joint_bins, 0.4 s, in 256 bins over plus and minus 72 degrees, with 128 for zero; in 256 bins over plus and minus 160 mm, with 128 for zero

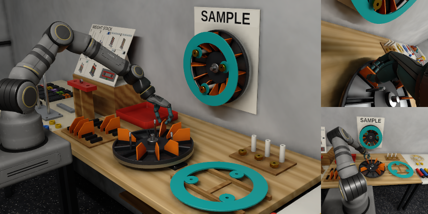R joints -28 50 -37 90 -10 27 75, 588 -73 890, 5 3 -100, 52 -86 0, 16, tips 12 25 105, 18 54 105, 3 53 105. Torso joints 576. Base. Camera -351 -1185 1430, 61 73 -31, 76 -65 -4

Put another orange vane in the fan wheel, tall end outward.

108 119 118 131 127 148 146 51 128 128 128 128 128 128 128 128 128 128 128 128 128
